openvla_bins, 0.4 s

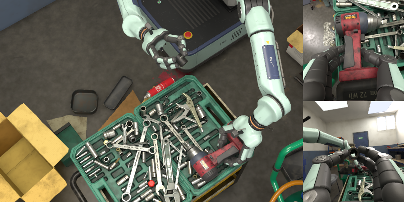R 92 -155 1589, 56 50 -66, -74 67 -12, 23, tips 0 -24 176, 15 21 178, -15 22 178. L 267 182 1607, -43 60 67, -51 -78 37, 36, tips 0 29 176, 15 -29 178, -15 -29 178. Camera 2329, -3 -42 -91

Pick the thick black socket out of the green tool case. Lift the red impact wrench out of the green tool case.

129 128 128 128 125 129 14 128 128 128 128 128 128 128 128 128 127 92 108 135 125 133 35 128 128 128 128 128 128 128 129 128
